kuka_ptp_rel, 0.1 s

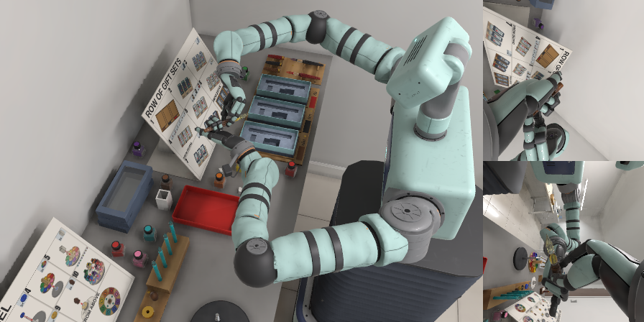R joints 90 50 -64 80 -48 75 46, 516 -3 317, 23 68 -70, -74 58 33, 3, tips 15 28 104, 15 49 106, 5 38 52. L joints 90 53 -90 118 126 66 103, 553 10 355, 50 -40 77, -63 45 64, 0, tips 45 -84 66, 19 -41 51, 4 -40 50. Torso joints 237. Base. Camera 277 723 1142, 16 -59 -79, -97 -26 0

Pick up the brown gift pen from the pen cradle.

R: PTP_REL {A1 0.01, A2 0.02, A3 0.02, A4 0.12, A5 0.01, A6 -0.10, A7 0.11}
R: GRIP(0.0)
L: PTP_REL {A1 -0.02, A2 -0.11, A3 0.02, A4 -0.21, A5 0.00, A6 -0.11, A7 0.09}
L: SET_index({index_x -0.1, index_y 0.6, index_z -1.4})
